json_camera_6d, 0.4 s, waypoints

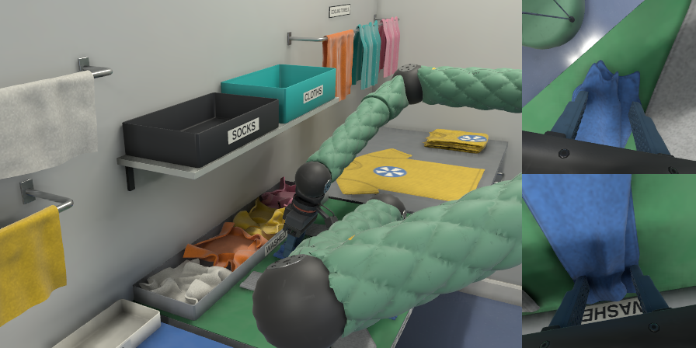R 83 194 1404, -21 87 45, -47 32 -83, 52. L 254 279 1172, 1 94 35, -99 7 -15, 52. Base. Camera 684, -1 -94 -34
{"right": {"position": [0.083, 0.194, 1.404], "rotation": [0.859, 0.385, -0.337, -0.466, 0.316, -0.826], "gripper": 0.052}, "left": {"position": [0.254, 0.279, 1.172], "rotation": [0.162, 0.341, -0.926, -0.987, 0.066, -0.148], "gripper": 0.052}, "base": [0.000, 0.000, 0.000]}

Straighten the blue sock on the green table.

{"right": {"position": [0.083, 0.194, 1.406], "rotation": [0.858, 0.385, -0.340, -0.467, 0.310, -0.829], "gripper": 0.052}, "left": {"position": [0.255, 0.279, 1.173], "rotation": [0.165, 0.340, -0.926, -0.986, 0.068, -0.151], "gripper": 0.052}, "base": [0.000, 0.000, 0.001]}
